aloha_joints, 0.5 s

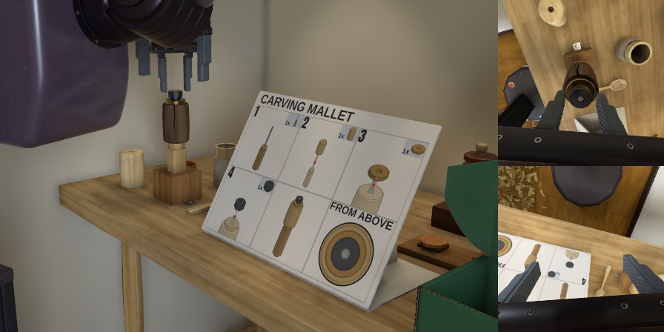R joints 160 26 -120 135 -47 47 -159, 300 -71 331, 0 0 -100, 0 100 0, 110. L joints 128 13 -136 84 -59 40 -151, 559 119 257, 0 0 -100, 79 -62 0, 41. Torso joints 754. Base. Camera -545 -710 470, 83 48 -27, 51 -86 1
[2.236, 0.230, -2.368, 1.462, -1.022, 0.700, -2.641, 0.37, 2.789, 0.455, -2.086, 2.360, -0.825, 0.812, -2.776, 1.00, 0.754, 0.000, 0.000, 0.000]

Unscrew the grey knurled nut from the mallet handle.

[2.206, 0.241, -2.368, 1.473, -0.999, 0.662, -2.628, 0.37, 2.789, 0.455, -2.085, 2.361, -0.825, 0.813, -2.775, 1.00, 0.754, 0.000, 0.000, 0.000]
